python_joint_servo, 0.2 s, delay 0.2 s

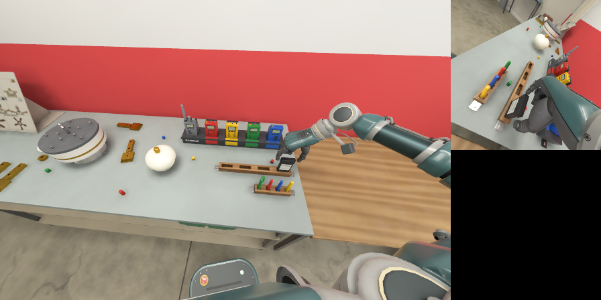R joints 70 84 -78 103 119 -64 -66, 433 -315 905, 0 0 -100, 25 97 0, 45, tips 15 6 124, 14 87 125, 7 44 74, -10 40 66, -21 39 59. Torso joints 660. Base. Head -9 50. Camera 128 -18 1377, 63 -10 -77, -16 -99 0
arm.servo_j([1.219, 1.465, -1.362, 1.803, 2.084, -1.120, -1.152])
arm.gripper.move(0.045)
arm.move_thumb(0.015, 0.006, 0.124)
arm.move_index(0.014, 0.087, 0.125)
arm.move_middle(0.007, 0.044, 0.074)
arm.move_ring(-0.010, 0.040, 0.066)
arm.move_little(-0.021, 0.039, 0.059)
torso.move(0.660)
base.move(0.000, 0.000, 0.000)
head.move(-0.161, 0.874)

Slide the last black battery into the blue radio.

arm.servo_j([1.214, 1.464, -1.364, 1.803, 2.082, -1.114, -1.156])
arm.move_middle(0.007, 0.044, 0.073)
arm.move_little(-0.022, 0.039, 0.058)
